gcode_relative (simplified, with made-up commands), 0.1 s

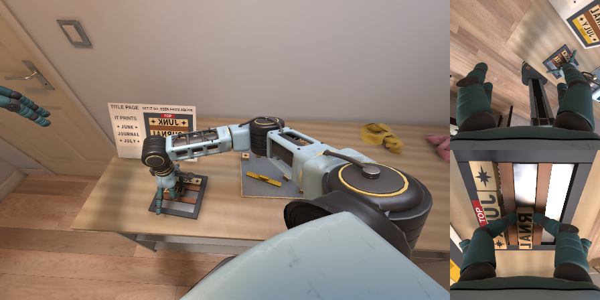R 452 -58 38, 0 0 -100, -71 70 0, 21, tips 19 -18 131, 19 19 131, -19 94 114, -19 -94 114. L 564 170 381, 0 0 -100, 0 -100 0, 112, tips 19 66 131, 19 -66 131, -19 -66 131, -19 66 131. Base. Head -36 50. Camera 117 -45 600, 52 -38 -77, -59 -81 0

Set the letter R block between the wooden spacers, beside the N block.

T1 G91 G1 X0.6 Y0.2 Z-0.4 A0.0 B0.0 C0.0 S6.5
